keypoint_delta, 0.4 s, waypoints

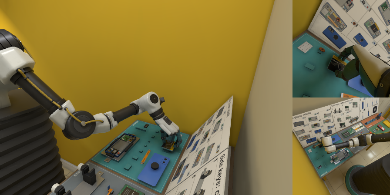R 117 483 635, 0 100 0, 87 0 -48, 39, tips 15 20 124, 24 73 125, 7 76 126, -9 40 59, -21 39 54. Base. Camera 521, 0 37 93, 100 -1 0

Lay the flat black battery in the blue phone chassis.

R494496500513499494487499508t501509498i499496499m500495499r499502498l500500499 B500500500
